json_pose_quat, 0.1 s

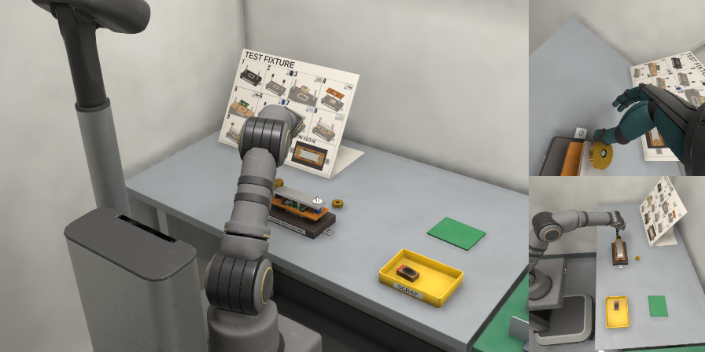R 533 317 93, 0 0 -100, 48 88 0, 50, tips 20 8 104, 20 71 105, 5 71 105. Base. Camera -611 -636 952, 66 56 -50, 62 -78 -5
{"arm": {"position": [0.533, 0.317, 0.093], "rotation": [0.002, -0.249, -0.968, 0.000], "gripper": 0.050, "thumb": [0.020, 0.008, 0.104], "index": [0.020, 0.071, 0.105], "middle": [0.005, 0.071, 0.105]}, "base": [0.000, 0.000, 0.000]}

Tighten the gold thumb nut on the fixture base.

{"arm": {"position": [0.545, 0.304, 0.092], "rotation": [-0.002, -0.198, -0.980, -0.002], "gripper": 0.047, "thumb": [0.011, 0.012, 0.104], "index": [0.020, 0.071, 0.106]}}
